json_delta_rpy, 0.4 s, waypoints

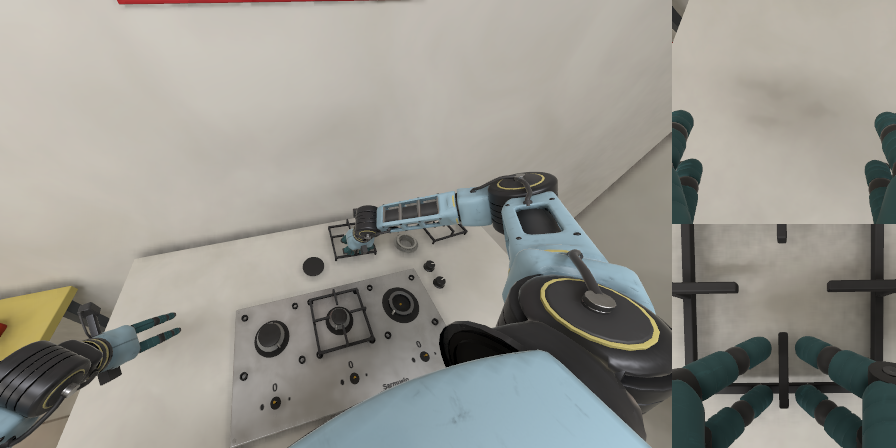R 496 -325 43, 33 -11 -94, -31 -95 0, 14, tips 18 -15 129, 19 15 129, -19 16 129, -19 -16 129. L 460 270 134, 50 0 -87, 0 -100 0, 112, tips 19 66 131, 19 -66 131, -19 -66 131, -19 66 131. Base. Camera 122 -38 671, 59 -33 -74, -48 -87 0

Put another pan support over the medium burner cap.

{"right": {"position": {"x": 0.4, "y": 0.8, "z": 0.1}, "grip": 0.11, "thumb": {"thumb_x": 0.0, "thumb_y": 1.3, "thumb_z": 2.0}, "index": {"index_x": 0.0, "index_y": -1.2, "index_z": 2.5}, "middle": {"middle_x": 0.0, "middle_y": -1.7, "middle_z": 2.4}, "ring": {"ring_x": 0.0, "ring_y": 1.4, "ring_z": 2.4}}, "left": {"position": {"x": 0.1, "y": -0.2, "z": 0.1}, "rotation": {"roll": -0.1, "pitch": 0.0, "yaw": 0.0}, "index": {"index_x": 0.0, "index_y": -0.1, "index_z": -0.1}, "middle": {"middle_x": 0.0, "middle_y": -0.1, "middle_z": 0.0}, "ring": {"ring_x": 0.0, "ring_y": 0.1, "ring_z": 0.0}}, "base": {"forward": -0.1, "left": 0.0, "turn_left": 0.0}}
